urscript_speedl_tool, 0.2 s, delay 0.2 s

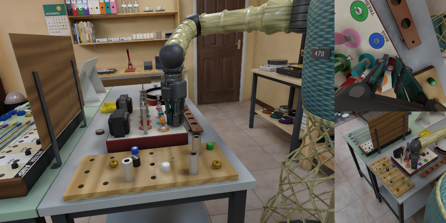R 14 286 716, 0 100 1, 78 0 -63, 18. Base. Camera 361, -2 33 94, 100 6 0

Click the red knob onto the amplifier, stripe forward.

speedl(in_tool([-0.001, 0.000, 0.004, 0.00, 0.00, 0.00]), a=5)
rq_move(231)
set_base([0.000, 0.000, 0.00])
